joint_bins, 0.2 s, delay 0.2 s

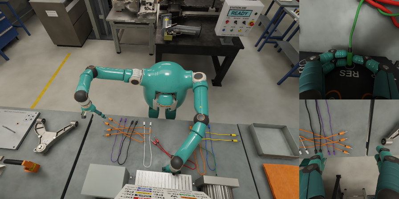R joints 7 102 21 100 -76 104 -74, 343 -502 1083, -1 0 -100, 0 -100 0, 126, tips 0 -75 146, 12 74 147, -12 74 147. L joints 97 22 -92 40 -76 70 126, 627 55 861, 7 -6 -100, 2 100 -5, 10, tips 0 16 129, 12 -12 130, -12 -11 130. Torso joints 472. Base. Camera 824 -68 1972, -60 -5 -80, -8 100 0

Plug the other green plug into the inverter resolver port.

128 128 128 128 128 128 127 255 128 128 128 128 128 128 128 128 128 129 133 126 140 125 125 135 39 128 128 128 128 127 128 128 126 128 128 128 128 128
